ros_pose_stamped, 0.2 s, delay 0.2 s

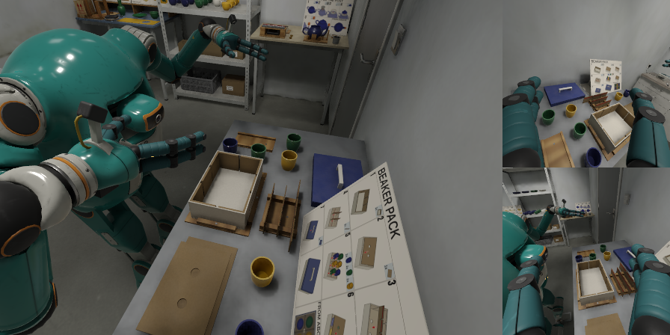R 339 -221 400, 16 97 -19, 99 -17 -3, 126, tips 0 -75 146, 12 74 147, -12 74 147. L 367 323 359, 80 -58 -14, -55 -81 20, 126, tips 0 75 145, 12 -74 147, -12 -74 147. Base. Camera 559 -536 645, -14 73 -67, 98 22 3
right_pose: {position: {x: 0.3386, y: -0.2210, z: 0.3999}, orientation: {x: -0.596, y: -0.490, z: -0.478, w: 0.421}}
right_gripper: {position: 0.1261}
right_thumb: {thumb_x: 0.0000, thumb_y: -0.0749, thumb_z: 0.1456}
right_index: {index_x: 0.0115, index_y: 0.0736, index_z: 0.1467}
right_middle: {middle_x: -0.0115, middle_y: 0.0736, middle_z: 0.1467}
left_pose: {position: {x: 0.3672, y: 0.3231, z: 0.3589}, orientation: {x: 0.738, y: -0.158, z: 0.600, w: 0.266}}
left_gripper: {position: 0.1261}
left_thumb: {thumb_x: 0.0000, thumb_y: 0.0751, thumb_z: 0.1454}
left_index: {index_x: 0.0115, index_y: -0.0741, index_z: 0.1465}
left_middle: {middle_x: -0.0115, middle_y: -0.0741, middle_z: 0.1465}
base: {forward: 0.0000, left: 0.0000, turn_left: 0.000}

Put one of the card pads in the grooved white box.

right_pose: {position: {x: 0.3382, y: -0.2200, z: 0.4007}, orientation: {x: -0.595, y: -0.490, z: -0.478, w: 0.421}}
left_pose: {position: {x: 0.3665, y: 0.3239, z: 0.3590}, orientation: {x: 0.737, y: -0.158, z: 0.601, w: 0.266}}
base: {forward: -0.0142, left: 0.0617, turn_left: -0.134}
